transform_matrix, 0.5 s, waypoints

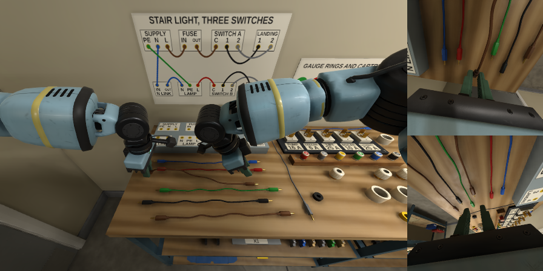R 451 -134 97, -2 -57 -82, 100 -4 0, 23. L 463 189 63, 0 10 -99, -100 4 0, 12. Base. Head 0 42. Camera 194 0 466, 74 0 -67, 0 -100 0
right matrix: 0.030 0.999 -0.024 0.451 0.824 -0.038 -0.565 -0.134 -0.566 -0.002 -0.824 0.097; gripper: 0.023
left matrix: -0.042 -0.999 0.001 0.463 -0.994 0.041 0.104 0.189 -0.104 0.003 -0.995 0.063; gripper: 0.012
base: 0.000 0.000 0.000
head: 0.001 0.732

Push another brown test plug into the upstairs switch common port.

right matrix: 0.017 1.000 -0.026 0.451 0.683 -0.031 -0.730 -0.115 -0.730 -0.005 -0.683 0.067
left matrix: -0.042 -0.999 -0.002 0.462 -0.999 0.042 -0.001 0.187 0.001 0.002 -1.000 0.066; gripper: 0.000
head: 0.000 0.732
